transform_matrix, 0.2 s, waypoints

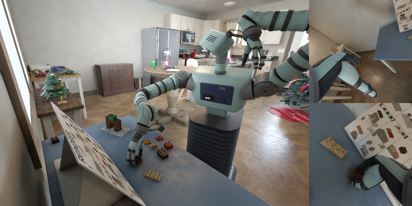R 697 -161 755, 0 0 -100, 100 3 0, 26, tips 13 20 104, 20 58 105, 5 58 105. L 330 152 1136, 0 0 -100, -82 -57 0, 81, tips 13 10 103, 18 -89 104, 3 -90 105. Base. Camera 1060 188 1194, -77 -54 -34, -58 82 0
right matrix: -0.034 0.999 -0.003 0.697 0.999 0.034 -0.001 -0.161 -0.001 -0.003 -1.000 0.755; gripper: 0.026; thumb: 0.013 0.020 0.104; index: 0.020 0.058 0.105; middle: 0.005 0.058 0.105
left matrix: 0.566 -0.825 -0.001 0.330 -0.825 -0.566 -0.001 0.152 0.001 0.001 -1.000 1.136; gripper: 0.081; thumb: 0.013 0.010 0.103; index: 0.018 -0.089 0.104; middle: 0.003 -0.090 0.105
base: 0.000 0.000 0.000

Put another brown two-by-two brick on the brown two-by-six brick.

right matrix: -0.033 0.999 -0.002 0.688 0.999 0.033 -0.001 -0.179 -0.001 -0.002 -1.000 0.776; gripper: 0.011; thumb: 0.016 0.045 0.095; index: 0.018 0.045 0.102; middle: 0.005 0.046 0.100
left matrix: 0.566 -0.825 -0.001 0.330 -0.825 -0.566 -0.001 0.152 0.001 0.002 -1.000 1.136
